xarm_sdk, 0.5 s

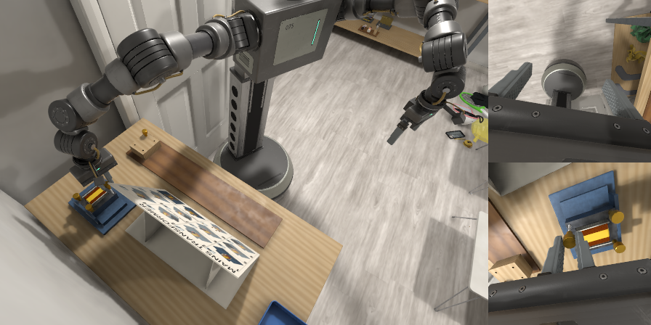R 209 -802 133, 0 0 -100, 27 -96 0, 19. L 611 70 279, 0 0 -100, 0 -100 0, 110. Base. Camera 785 -710 901, -45 36 -82, 54 84 7
right.set_servo_cartesian([209.1, -802.0, 133.0, -179.9, -0.2, 15.6])
right.set_gripper_position(144)
left.set_servo_cartesian([611.2, 70.1, 279.2, -180.0, 0.0, 0.0])
left.set_gripper_position(850)
base.move(0.0, 0.0, 0.0)

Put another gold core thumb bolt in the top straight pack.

right.set_servo_cartesian([209.5, -802.0, 131.1, -179.9, -0.2, 15.6])
right.set_gripper_position(0)
left.set_servo_cartesian([611.2, 70.3, 279.2, -180.0, 0.0, 0.0])
base.move(-0.1, 0.0, 0.0)
